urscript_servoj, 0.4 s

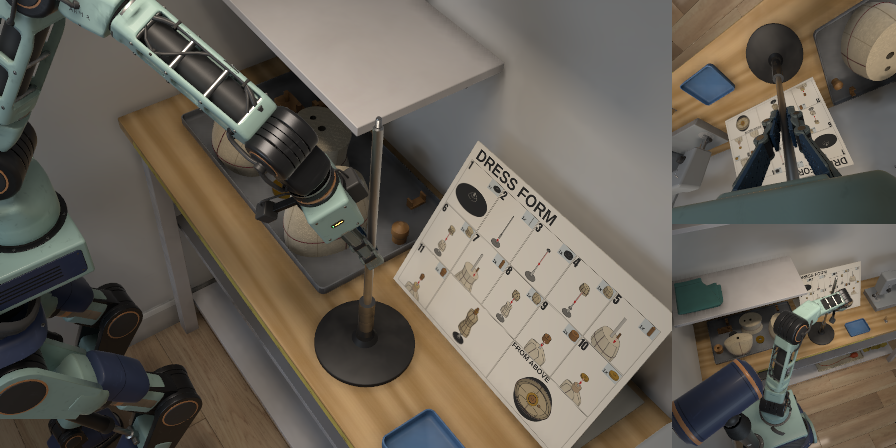R joints 35 22 -26 98 37 48 -65, 422 -429 246, 42 -11 -90, 26 97 0, 13. Torso joints 314. Base. Camera -49 -1024 1168, 38 54 -75, 83 -56 1
servoj([0.6060, 0.3899, -0.4586, 1.7040, 0.6478, 0.8437, -1.1285])
rq_move(231)
set_torso([0.314])
set_base([0.000, 0.000, 0.0000])

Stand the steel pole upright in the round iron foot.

servoj([0.6094, 0.3952, -0.4538, 1.7135, 0.6560, 0.8310, -1.1390])
rq_move(173)
set_base([0.000, 0.000, -0.0001])
